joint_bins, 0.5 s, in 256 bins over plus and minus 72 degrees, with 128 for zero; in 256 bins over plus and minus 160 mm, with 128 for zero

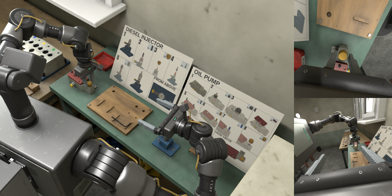R joints 15 48 19 131 -66 38 -108, 381 -234 295, 11 99 -7, 99 -11 2, 110. L joints 104 23 -122 91 -63 12 -123, 566 220 74, 0 0 -100, -98 18 0, 35. Torso joints 748. Camera -276 -589 1191, 59 33 -74, 48 -88 -1

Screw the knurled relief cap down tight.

128 128 128 128 128 128 128 255 121 131 141 126 117 123 228 80 128
